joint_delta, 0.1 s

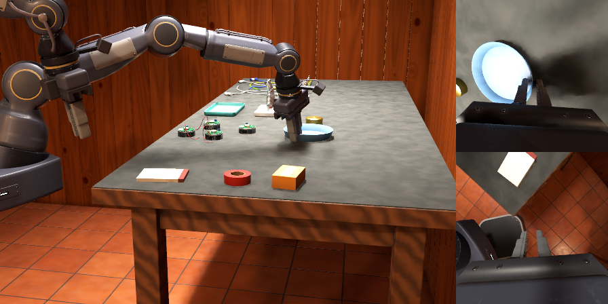R joints -49 42 1 88 -8 56 -29, 370 163 141, 2 20 -98, 99 -12 0, 17. L joints 58 55 2 30 -24 67 -43, 363 811 19, -5 28 -96, 16 -94 -29, 16. Torso joints 441. Camera 1342 -353 384, -71 66 -26, 68 73 -1

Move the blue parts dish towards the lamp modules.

L500500500500500500500484
